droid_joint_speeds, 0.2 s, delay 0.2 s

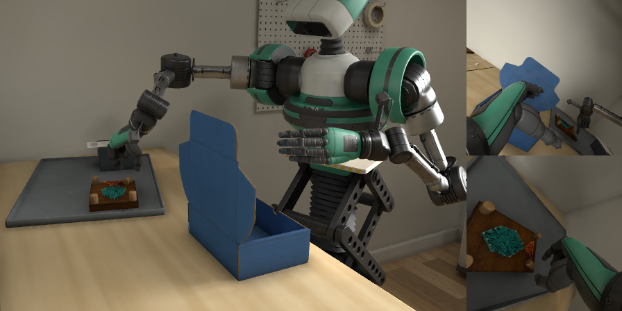R joints 102 47 -103 92 61 -109 93, 516 -339 77, -36 -20 -91, 49 -87 0, 19, tips 15 23 124, 15 70 126, 7 43 74, -10 40 66, -21 39 60. L joints -13 23 15 143 80 -43 35, 406 124 211, 20 -97 -15, -96 -16 -22, 96, tips 15 12 123, 21 -106 124, 4 -106 125, -13 -107 122, -28 -104 102. Torso joints 231. Base. Camera 1221 654 430, -73 -63 -26, -66 75 1

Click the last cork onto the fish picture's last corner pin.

[-0.14, -0.04, -0.02, -0.07, -0.05, 0.09, 0.07, 0.95, -0.001, 0.047, -0.001, 0.003, -0.045, 0.000, 0.000, 0.000, 0.000, 0.000, 0.000, 0.000, 0.000, 0.000, 0.000, 0.00, 0.00, 0.00, 0.00, 0.00, 0.00, 0.00, 0.00, 0.000, 0.000, 0.000, 0.000, 0.000, 0.000, 0.000, 0.000, 0.000, 0.000, 0.000, 0.000, 0.000, 0.000, 0.000, 0.000, 0.000, 0.000, 0.00]
